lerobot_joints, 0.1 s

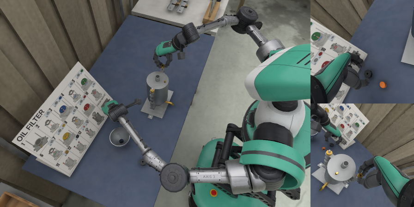R joints 107 52 -79 111 70 -79 51, 555 -139 1003, 0 0 -100, 99 16 0, 10, tips 14 34 125, 24 59 125, 6 58 125, -11 43 57, -22 41 51. L joints 82 26 -66 62 71 -57 -6, 700 104 829, 0 0 -100, -80 59 0, 42, tips 15 -18 124, 24 -75 125, 6 -75 125, -10 -40 66, -22 -39 60. Torso joints 183. Base. Camera 320 528 1810, 20 -48 -85, -93 -38 -1
{"right_j1.pos": 106.9, "right_j2.pos": 51.5, "right_j3.pos": -78.8, "right_j4.pos": 110.5, "right_j5.pos": 70.0, "right_j6.pos": -79.4, "right_j7.pos": 50.5, "right_grip.pos": 10, "right_thumb_x.pos": 14.0, "right_thumb_y.pos": 33.5, "right_thumb_z.pos": 124.7, "right_index_x.pos": 24.1, "right_index_y.pos": 59.0, "right_index_z.pos": 125.2, "right_middle_x.pos": 5.8, "right_middle_y.pos": 57.5, "right_middle_z.pos": 124.7, "right_ring_x.pos": -10.5, "right_ring_y.pos": 42.5, "right_ring_z.pos": 56.6, "right_little_x.pos": -21.7, "right_little_y.pos": 41.4, "right_little_z.pos": 51.5, "left_j1.pos": 81.8, "left_j2.pos": 25.9, "left_j3.pos": -66.0, "left_j4.pos": 61.7, "left_j5.pos": 70.9, "left_j6.pos": -57.3, "left_j7.pos": -6.2, "left_grip.pos": 44, "left_thumb_x.pos": 15.2, "left_thumb_y.pos": -17.9, "left_thumb_z.pos": 124.3, "left_index_x.pos": 24.0, "left_index_y.pos": -74.9, "left_index_z.pos": 125.2, "left_middle_x.pos": 6.0, "left_middle_y.pos": -75.4, "left_middle_z.pos": 125.3, "left_ring_x.pos": -9.8, "left_ring_y.pos": -40.3, "left_ring_z.pos": 66.1, "left_little_x.pos": -21.7, "left_little_y.pos": -38.8, "left_little_z.pos": 59.7, "t1.pos": 182.7, "forward.pos": 0.0, "left.pos": 0.0, "turn_left.pos": 0.0}

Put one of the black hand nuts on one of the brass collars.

{"right_j1.pos": 106.4, "right_j2.pos": 51.7, "right_j3.pos": -79.0, "right_j4.pos": 110.8, "right_j5.pos": 69.5, "right_j6.pos": -79.0, "right_j7.pos": 50.7, "right_grip.pos": 0, "right_thumb_x.pos": 13.5, "right_thumb_y.pos": 40.1, "right_thumb_z.pos": 123.0, "right_index_x.pos": 23.6, "right_index_y.pos": 56.7, "right_index_z.pos": 124.5, "right_middle_x.pos": 5.7, "right_middle_y.pos": 53.9, "right_middle_z.pos": 123.1, "right_ring_x.pos": -10.8, "right_ring_y.pos": 42.8, "right_ring_z.pos": 56.5, "right_little_x.pos": -21.3, "right_little_y.pos": 41.4, "right_little_z.pos": 51.4, "left_j1.pos": 81.7, "left_j2.pos": 25.9, "left_j3.pos": -66.0, "left_j4.pos": 61.6, "left_j5.pos": 70.9, "left_j6.pos": -57.3, "left_j7.pos": -6.2, "left_grip.pos": 44, "left_thumb_x.pos": 14.6, "left_thumb_y.pos": -17.6, "left_thumb_z.pos": 124.6, "left_index_x.pos": 24.0, "left_index_y.pos": -75.0, "left_index_z.pos": 125.2, "left_middle_x.pos": 6.0, "left_middle_y.pos": -75.5, "left_middle_z.pos": 125.2, "left_ring_x.pos": -9.8, "left_ring_y.pos": -40.3, "left_ring_z.pos": 65.9, "left_little_x.pos": -21.5, "left_little_y.pos": -39.3, "left_little_z.pos": 59.5, "t1.pos": 182.7, "forward.pos": 0.0, "left.pos": 0.0, "turn_left.pos": 0.0}
